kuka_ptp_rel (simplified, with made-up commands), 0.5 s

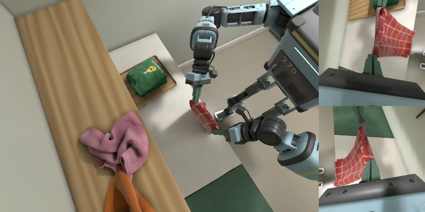R joints 91 38 -58 98 -98 63 -48, 590 -86 312, 37 65 -66, 88 0 48, 2. L joints 118 36 -90 101 -99 61 -27, 582 78 318, 44 -38 -81, -88 0 -48, 2. Torso joints 454. Base. Camera 865 116 1044, -15 -31 -94, -91 42 0

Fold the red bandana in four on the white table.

R: PTP_REL {A1 1.40, A2 -4.75, A3 0.10, A4 -11.05, A5 0.32, A6 -1.80, A7 -8.45}
R: GRIP(0.0)
L: PTP_REL {A1 -1.68, A2 -3.71, A3 0.68, A4 -10.11, A5 -0.20, A6 -2.76, A7 -6.89}
L: GRIP(1.9)
